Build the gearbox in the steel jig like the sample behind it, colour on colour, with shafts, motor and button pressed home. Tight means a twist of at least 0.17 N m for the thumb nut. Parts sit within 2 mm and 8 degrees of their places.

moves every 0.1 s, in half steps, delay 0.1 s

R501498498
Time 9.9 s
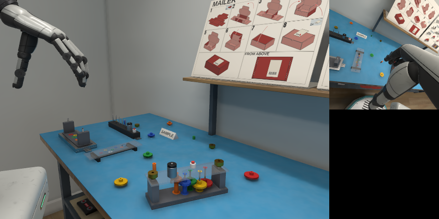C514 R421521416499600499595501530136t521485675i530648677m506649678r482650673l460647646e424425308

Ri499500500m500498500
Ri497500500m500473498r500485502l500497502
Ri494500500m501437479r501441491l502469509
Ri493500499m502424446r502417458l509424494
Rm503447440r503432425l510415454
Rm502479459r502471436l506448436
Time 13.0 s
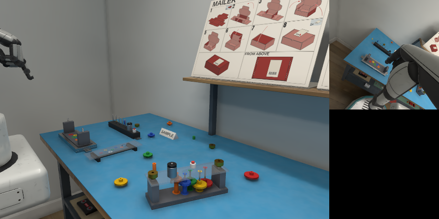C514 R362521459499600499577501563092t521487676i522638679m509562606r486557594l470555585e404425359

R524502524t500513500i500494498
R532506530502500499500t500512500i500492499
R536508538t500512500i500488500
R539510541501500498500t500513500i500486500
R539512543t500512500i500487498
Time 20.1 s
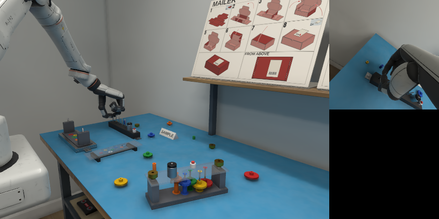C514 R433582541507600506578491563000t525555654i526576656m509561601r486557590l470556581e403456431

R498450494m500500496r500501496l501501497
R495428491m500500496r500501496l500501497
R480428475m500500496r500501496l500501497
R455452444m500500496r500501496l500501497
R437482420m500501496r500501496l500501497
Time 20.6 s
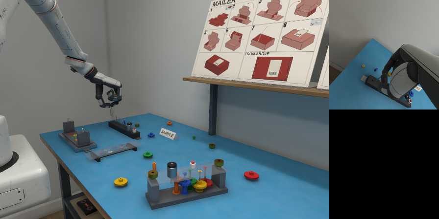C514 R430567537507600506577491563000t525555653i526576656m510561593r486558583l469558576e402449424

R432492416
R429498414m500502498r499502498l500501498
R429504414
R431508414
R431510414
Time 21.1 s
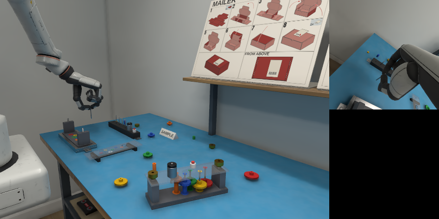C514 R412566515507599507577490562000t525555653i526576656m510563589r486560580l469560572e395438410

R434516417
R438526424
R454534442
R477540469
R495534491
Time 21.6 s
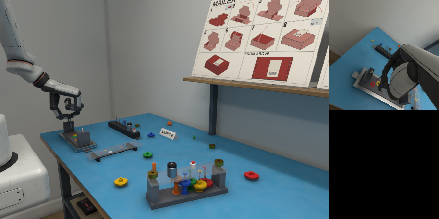C514 R397572497507599507578490562000t525555653i526576656m510563589r485560580l469560572e390434401

hold
R502502499
hold
hold
hold
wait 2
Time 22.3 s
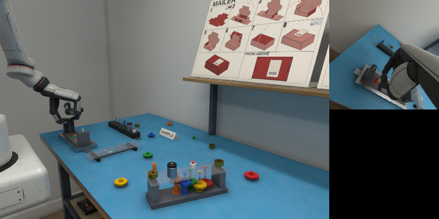C514 R397576497507600506578491562000t525555653i526576656m510563589r486560580l469560572e389436404

R502500499
hold
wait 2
R501498496499500498500
R501500496
R501510498499500498500
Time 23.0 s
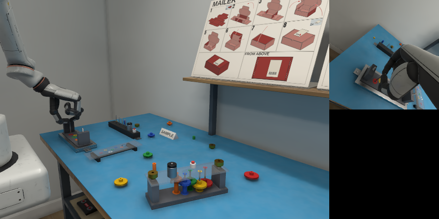C514 R397576497507600505578491563000t525555653i526576656m510563589r485560580l469560572e389436404

R501520498
R499514498
R499504498
R501500498
hold
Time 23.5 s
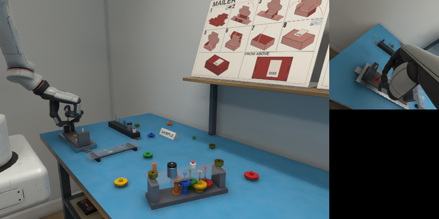C514 R397579496508600505577490562000t525556653i526576656m510563589r485560580l469560572e388437406

Rt501508497i502492496r500501500
Rt502514494i503487493m500500501r500501501l501499501
Rt502517492i503484491r500501500
R502504499i501484490l501500500
R502510499t503517491i500484490m500501499
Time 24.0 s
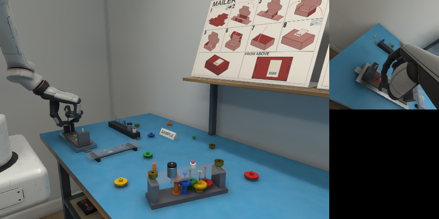C514 R397579496508600505577491562000t523557653i529575656m510563590r486561580l469559573e388437406

R502512499t505517491
R501514498
hold
R501510498
R501502498
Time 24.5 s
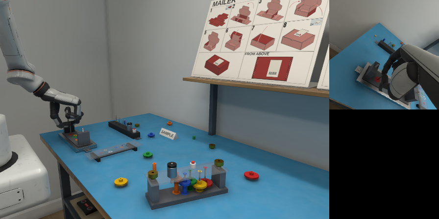C514 R397580497508600505578491562000t523557653i528575656m510564589r486561580l469559573e387438407

R501500498
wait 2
Rt503509496i501491495
R502498499t500500499i500499500
R502496499t500499500i500501500
R501494498t500498500i500502500
R501478498t500498500i500502500
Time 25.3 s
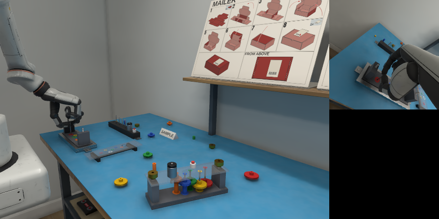C514 R397580497508600505577491563000t523555653i528576657m510564589r486561580l469559573e388438407

R501458498t500498500i500503500
R501432498t500492501i498510500m500498506r500499502l501497503
R508418493t501486501i497515500m500497510r500495505l501497505
R541436478500506500500t500482501i496517500m499498511r500497509l501498508
R578470459500512500500t500485503i497514500m499500509r500499505l500499506
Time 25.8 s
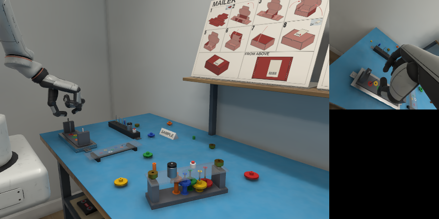C514 R399565496508600506578490562011t523543654i526590656m509562597r486557584l469556576e390433398

R598492449499512502500t500492500r500500503l500499505
R600498448498512501500m500500503r500500503l501499503
R598498449500514500500m500500502
R597500447500514500500r500500503l501500502
R599502446499514498500r500500503
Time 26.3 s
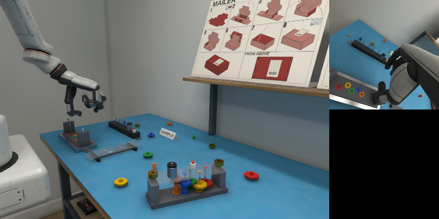C514 R424563483507600504585492553028t523532654i524601656m509562605r486557591l470555583e398428386

R597502447499514498500
R595502447499514498500
R597504447499514498500
R599504446499514498500
R599504446499514498500
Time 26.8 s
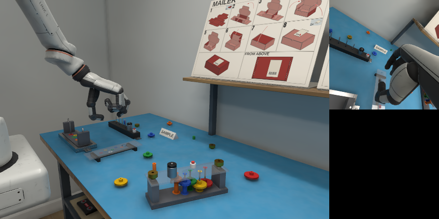C514 R450564469506600503590493542028t523532654i524601656m509562605r486557593l470555585e403427380

R599504446499514498500
R597506447499514498500
R595506447499514498500
R598506449499514498500
R600508448499514498500
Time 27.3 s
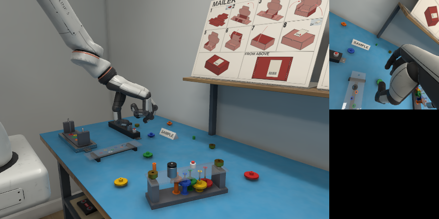C514 R476566455505600502595494531028t523532654i524601656m509562605r486557593l470555585e408427378

R599508446499514498500
R599506446499514498500
R597508447499514498500
R598508449499514498500
R598510449499514496500
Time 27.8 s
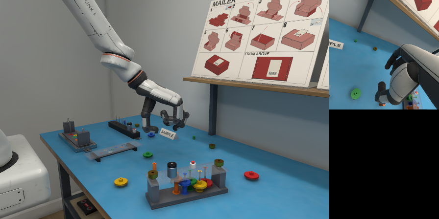C514 R503568441504600502598495519028t523532654i524601656m509562605r486557593l470555585e417429381

R596510449499514496500
R596512449499514498500
R596512449499514498500
R596512449499514498500
R598514449499514498500
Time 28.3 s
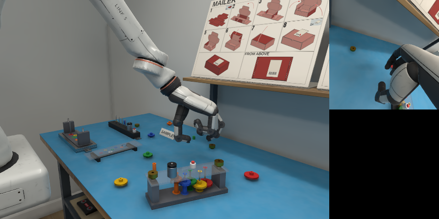C514 R528572428504600501600496507028t523532654i524601656m509562605r486557593l470555585e431433383

R597516447499514498500
R596520449499512498500
R594524452499512498500
R589532454499514498500
R576536461499512498500
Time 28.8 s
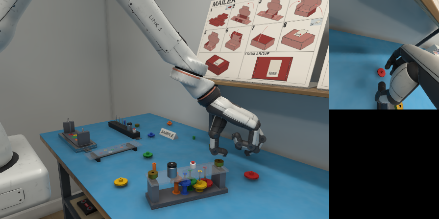C514 R554578414503600501600497495028t523532654i524601656m509562605r486557593l470555585e448442383

R549538475499508498500
R524536489499506496500
R508520500
hold
hold
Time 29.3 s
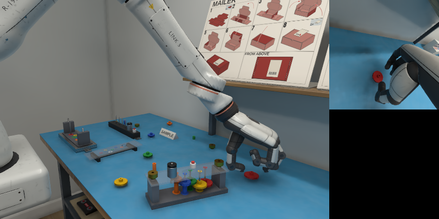C514 R563587410504600500599496490028t523532654i524601656m509562605r486557593l470555585e459450384

R498498501
hold
hold
hold
R496498501
hold
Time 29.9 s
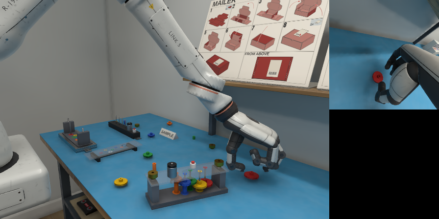C514 R563587410504600500599496490028t523532654i524601656m509562605r486557593l470555585e459450384

hold
hold
R499508502
R498518507
R498524507
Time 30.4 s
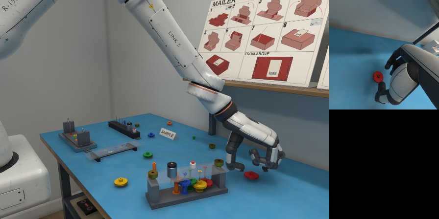C514 R563587410504600500599496490028t523532654i524601656m509562605r486557593l470555585e459451384

R497524505
R497520503
R499514502502500499500
hold
hold
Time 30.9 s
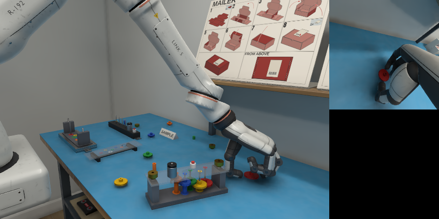C514 R563594412504600500599496490028t523532654i524601656m509562605r486557593l470555585e462454386

R499500498500500500500
hold
hold
Rt500505501i500497500
Rt501507501i500495500
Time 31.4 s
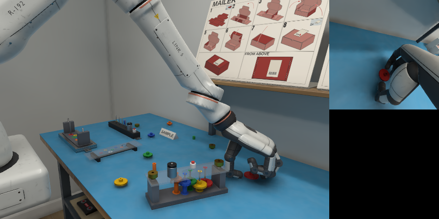C514 R563594412504600501599496490028t523532654i524601656m509562605r486557593l470555585e462454386

Ri501495500
Rt501504500i501495500
Rt500503500i500495500
Rt500498500i500499500
Rt500501499i500498498m500500499r500500499l500500499
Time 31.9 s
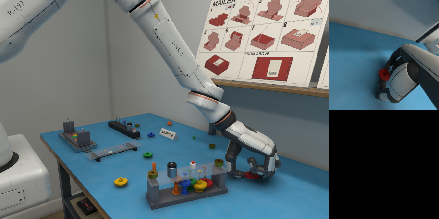C514 R563594412504600501599496490019t524538655i524595657m509562605r486557593l470555585e462454386

Rt500504498i501495497m500500495r500500496l501500496
R498496499t500506498i501493497
R496480501m500500495r500500496l501501496
R493460504500498500500t501507499i501494499m500500496r500500496l501501496
R470442513500492500500i501494499m500500496r500500496
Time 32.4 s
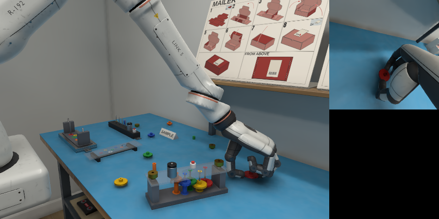C514 R563593412504600500599496490018t524538654i524593655m509562600r486557589l470556580e461453386

R445434524500488500500t501508498m500500496r500501496l500501497
R423438537500488500500i501493498m500500496r500501496l500501497
R411452545498488501500m500500496r499501496l500501497
R407464546499488502500m501500496r499501497l500501497
R402470549501486502500
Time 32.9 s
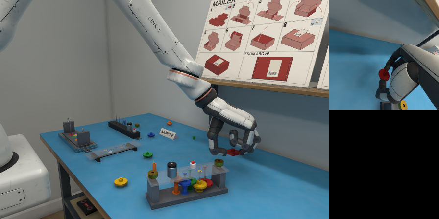C514 R548577419505600500600495499018t524539654i524593656m509562593r486558583l470557575e446441384

R400474550501486502500t501507498m500501497r500502498l500501498
R399480548501486504500
R399482548501486504500
R399484548501486502500m500501500r499502499l500501500
R398486550501486502500
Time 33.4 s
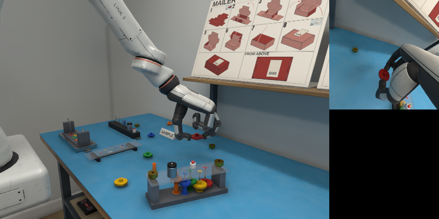C514 R522570432505600501599495511018t524539654i524593656m509563589r486560580l469559572e428432383

R400488550499486504500
R400488550499486504500
R400490550501486504500
R400492550501486504500
R400492550501488504500
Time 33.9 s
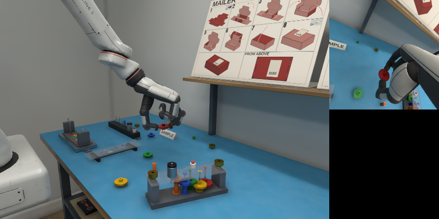C514 R496566446505600501597495523019t524539654i524593656m509564589r485561579l468560572e415428380

R400492550501486502500
R398494550501486502500
R400494550501486504500
R402494549501486504500
R402496549499486504500
